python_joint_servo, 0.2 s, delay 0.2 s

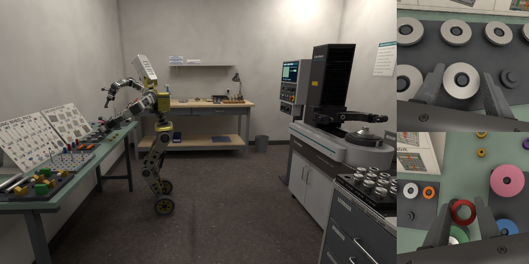R joints 118 36 -105 113 -95 71 69, 478 -95 185, 48 9 -87, 17 -99 -1, 33. L joints 71 77 -99 120 -153 28 57, 471 265 1, 71 -29 -64, -39 -92 0, 50. Torso joints 406. Base. Camera -49 2057 501, -16 -95 -27, -99 17 0
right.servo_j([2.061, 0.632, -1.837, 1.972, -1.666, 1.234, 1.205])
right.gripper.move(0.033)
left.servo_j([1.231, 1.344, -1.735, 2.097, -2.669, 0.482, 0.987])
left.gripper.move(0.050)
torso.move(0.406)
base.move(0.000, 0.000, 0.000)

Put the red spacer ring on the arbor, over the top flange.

right.servo_j([2.222, 0.512, -1.744, 2.074, -1.503, 1.380, 1.484])
right.gripper.move(0.000)
left.servo_j([1.233, 1.344, -1.735, 2.098, -2.666, 0.483, 0.985])
left.gripper.move(0.040)
